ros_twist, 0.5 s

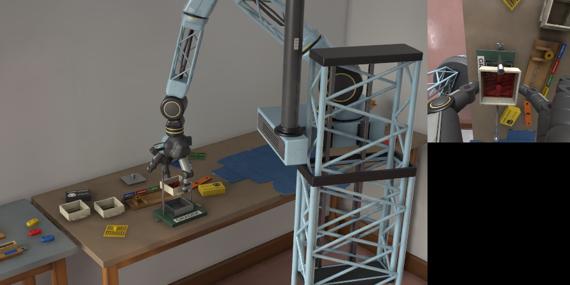R 253 496 127, 0 0 -100, 90 43 0, 74, tips 0 -50 175, 30 122 159, 0 48 179, -30 122 159. Base. Camera -1707 789 1078, 90 -20 -38, -21 -98 0

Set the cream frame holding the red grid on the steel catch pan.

twist: {linear: {x: 0.000, y: 0.000, z: -0.059}, angular: {x: 0.00, y: 0.00, z: 0.00}}
gripper: {position: 0.060}
thumb: {thumb_x: 0.000, thumb_y: 0.000, thumb_z: 0.000}
index: {index_x: 0.000, index_y: 0.000, index_z: 0.000}
middle: {middle_x: 0.000, middle_y: 0.000, middle_z: 0.000}
ring: {ring_x: 0.000, ring_y: 0.000, ring_z: 0.000}
cmd_vel: {linear: {x: 0.000, y: 0.000}, angular: {z: 0.000}}
